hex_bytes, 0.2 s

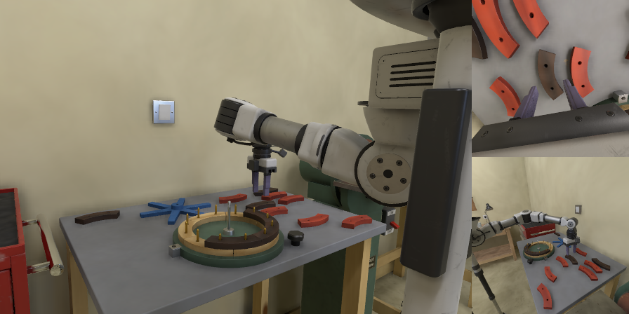R 96 285 1083, 1 100 -1, 57 -1 -82, 50. Base. Camera 351, 0 15 99, 100 -3 0

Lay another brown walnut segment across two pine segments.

83B7CC84A80B7EA7DE8BA800800800
